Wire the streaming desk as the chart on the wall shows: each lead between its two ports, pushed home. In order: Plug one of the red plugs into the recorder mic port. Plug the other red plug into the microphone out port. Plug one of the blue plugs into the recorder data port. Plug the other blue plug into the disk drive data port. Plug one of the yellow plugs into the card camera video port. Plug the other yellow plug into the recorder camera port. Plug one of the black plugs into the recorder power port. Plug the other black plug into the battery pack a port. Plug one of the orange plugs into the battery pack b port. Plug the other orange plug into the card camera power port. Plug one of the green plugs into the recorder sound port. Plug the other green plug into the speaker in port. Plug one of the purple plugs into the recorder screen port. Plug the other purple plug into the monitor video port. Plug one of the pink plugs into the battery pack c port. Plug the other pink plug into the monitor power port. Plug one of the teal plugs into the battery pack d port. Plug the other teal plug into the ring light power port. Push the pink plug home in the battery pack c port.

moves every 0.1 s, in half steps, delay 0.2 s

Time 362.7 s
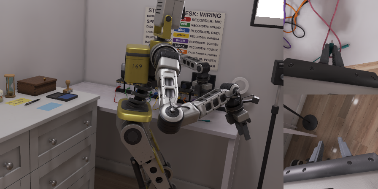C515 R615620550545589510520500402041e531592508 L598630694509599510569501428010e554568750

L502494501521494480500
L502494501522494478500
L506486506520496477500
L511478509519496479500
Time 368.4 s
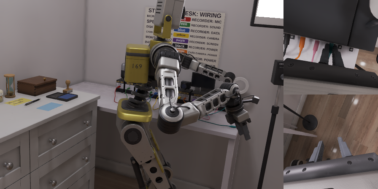C515 R615620550545589510520500402041e531592508 L647642731516591538592500461010e573576735

hold
L498500496499500502510
L498500496499500502508
hold
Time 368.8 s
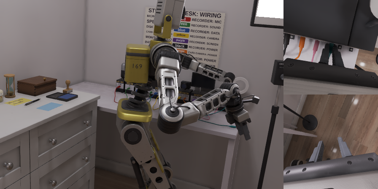C515 R615620550545589510520500402041e531592508 L647642731517591539592500461010e573576735

hold
L499496497
L495476488500502500500
L492452479500506500500
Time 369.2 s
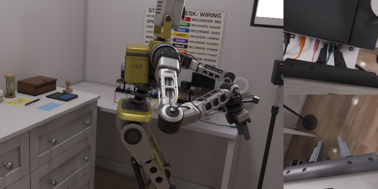C515 R615620550545589510520500402041e531592508 L647642730516591539592500461018e573576735

L490444471500518500503
L490450466500530500500
L491466455500536500500
L494484448500536500500e496488507
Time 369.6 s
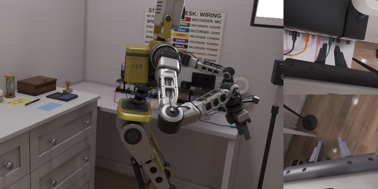C515 R615620550545589510520500402041e531592508 L645632725520591537588500452021e571573737

L495496446500536500500
L495498446500536500500
L495500446499536502500
L497502447499536502500
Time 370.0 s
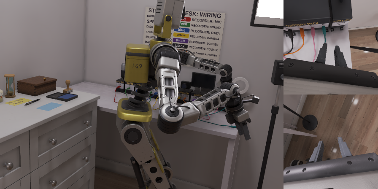C515 R615620550545589510520500402041e531592508 L644629714530591530571500430021e570570740

L497504450500536500500
L497504450500536500500
L497502450498536499500
L497504450498536499500
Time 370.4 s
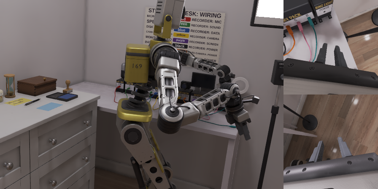C515 R615620550545589510520500402041e531592508 L643629702536591521550500413021e570571739

L496504451500534500500
L496504449500536500500e511496493
L497506447500536500500
L497506447500536500500
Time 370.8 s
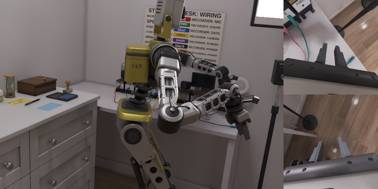C515 R615620550545589510520500402041e531592508 L642630691541591510524500403021e571572738

L498506445499536502500
L498506445499536502500
L497508442500536500500
L494512439498534499500
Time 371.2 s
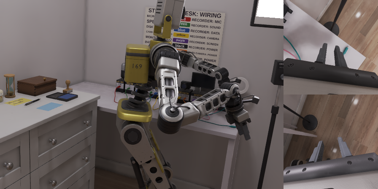C515 R615620550545589510520500402041e531592508 L641631679541591499497500400021e573572736

L495516437498526499500
L496518444500516500500
L497520459
L498520476
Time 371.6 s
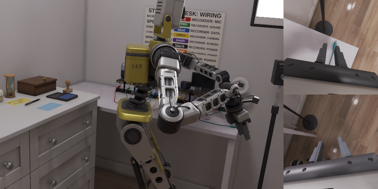C515 R615620550545589510520500402041e531592508 L640634666540591489475499403021e577575732

L499512490
L501504498
hold
hold
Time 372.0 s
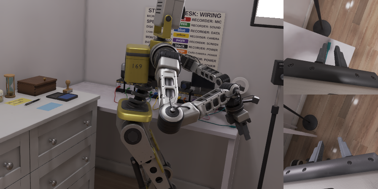C515 R615620550545589510520500402041e531592508 L640637661540591488473500404021e579577728

L502524501
L502546501500502500500e499512495
L501550503
L502540501501500498500
L500532500
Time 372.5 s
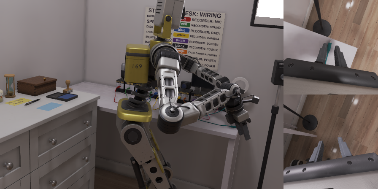C515 R615620550545589510520500402041e531592508 L640643661540591488473499404021e579579727

L500524500
L500516500
L500512500
hold
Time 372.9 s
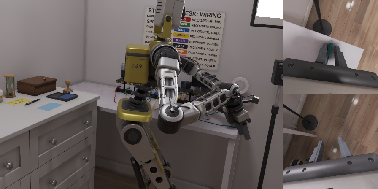C515 R615620550545589510520500402041e531592508 L641650662541591489473500404021e579582726

hold
L500500500500500500478
hold
hold
